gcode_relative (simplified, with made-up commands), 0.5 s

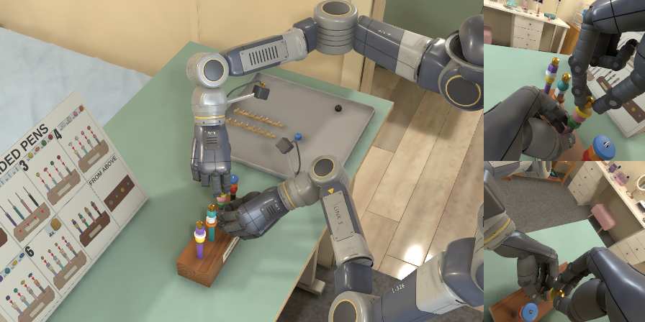R 543 -83 162, 0 -5 -100, -18 98 -5, 5, tips 14 34 125, 23 54 126, 6 55 126, -10 41 60, -21 40 54. L 538 -80 86, 74 -36 -58, -43 -90 0, 6, tips 15 -37 124, 21 -58 126, 4 -59 126, -12 -53 122, -27 -54 109. Base. Camera 393 808 1111, 9 -71 -70, -99 -12 0

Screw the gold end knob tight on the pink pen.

T1 G91 G1 X-0.1 Y-0.3 Z-2.3 A0.0 B0.0 C0.0 S7.1
T1 M100 (thumb) -0.5 -7.7 1.7
T1 M100 (index) 0.7 4.3 1.0
T1 M100 (middle) 0.1 4.2 1.1
T2 G91 G1 X0.0 Y0.0 Z0.0 A0.0 B0.0 C0.0 S0.0
